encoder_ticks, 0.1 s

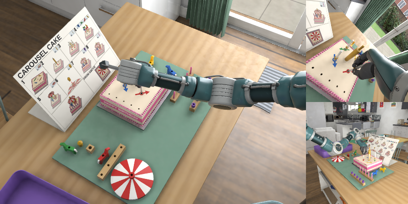R joints 38 32 1 66 -15 -114 92, 513 -530 153, -2 -2 -100, -51 -86 2, 4, tips 15 37 125, 24 54 126, 6 58 126, -10 43 56, -22 42 51. Torso joints 785. Base. Camera 595 235 1143, -10 -56 -82, -99 17 0
2481,2409,2058,2800,1872,749,3095,4,15,37,125,24,54,126,6,58,126,-10,43,56,-22,42,51,785,0,0,2048

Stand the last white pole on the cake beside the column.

2480,2406,2058,2796,1871,754,3099,0,15,48,121,23,50,124,6,50,122,-10,43,56,-22,42,51,785,0,0,2048
